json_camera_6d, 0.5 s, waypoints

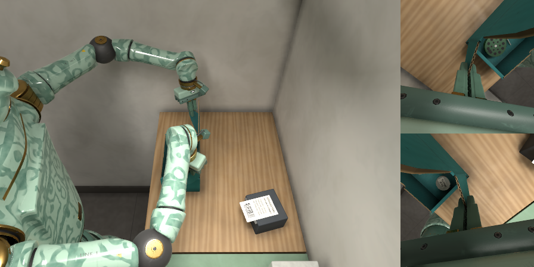R -28 124 955, 11 52 85, 86 38 -35, 2. L -29 -83 1138, 11 78 62, -86 39 -33, 2. Base. Camera 986, 1 -66 -75
{"right": {"position": [-0.028, 0.124, 0.955], "rotation": [0.505, -0.764, 0.401, 0.856, 0.383, -0.348], "gripper": 0.002}, "left": {"position": [-0.029, -0.083, 1.138], "rotation": [0.501, 0.495, -0.710, -0.858, 0.390, -0.334], "gripper": 0.002}, "base": [0.000, 0.000, 0.000]}

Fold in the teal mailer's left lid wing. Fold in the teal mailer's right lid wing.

{"right": {"position": [-0.047, 0.109, 0.970], "rotation": [0.882, -0.451, 0.135, 0.435, 0.671, -0.601], "gripper": 0.000}, "left": {"position": [-0.048, -0.065, 1.125], "rotation": [0.879, 0.185, -0.439, -0.439, 0.671, -0.598], "gripper": 0.000}, "base": [0.000, 0.000, 0.000]}
